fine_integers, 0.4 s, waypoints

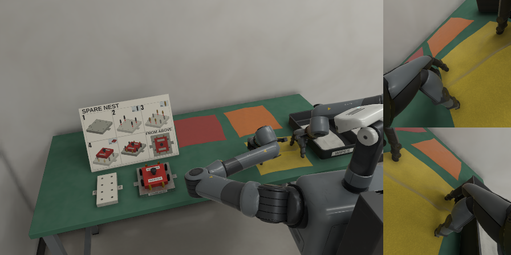R 573 -107 837, 0 -1 -100, 100 3 0, 56, tips 16 -4 124, 28 92 127, 6 44 75, -13 40 67. L 565 95 836, 0 0 -100, -100 -4 0, 57, tips 17 4 123, 28 -96 125, 6 -43 75, -13 -41 67. Base. Camera -482 494 1778, 81 -8 -58, -13 -99 -6
57250,-10745,83744,21837,22511,-37,5575,1629,-441,12364,2764,9219,12727,560,4351,7504,-1312,4038,6653,56469,9471,83600,-22648,21749,-33,5735,1688,395,12349,2810,-9630,12476,560,-4350,7524,-1313,-4050,6654,0,0,0

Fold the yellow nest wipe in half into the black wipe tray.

57218,-10751,83462,21824,22539,-78,5874,1645,-431,12368,2890,9957,12173,560,4404,7435,-1331,4036,6664,56522,9437,83463,-22651,21751,-28,5787,1696,449,12413,2836,-9640,12445,560,-4352,7536,-1321,-4049,6665,-1,0,2
